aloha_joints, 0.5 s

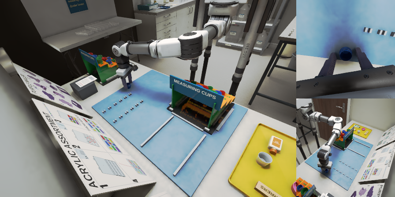R joints -6 93 98 92 -93 -82 -11, 664 -352 42, 0 0 -100, 97 26 0, 52. Torso joints 671. Base. Camera 1145 234 554, -56 -51 -66, -61 79 -9
[-0.097, 1.625, 1.716, 1.599, -1.621, -1.427, -0.183, 0.47, 0.671, 0.000, 0.000, 0.000]

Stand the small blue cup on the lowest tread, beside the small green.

[-0.094, 1.625, 1.716, 1.596, -1.621, -1.428, -0.183, 0.22, 0.671, 0.000, 0.000, 0.000]
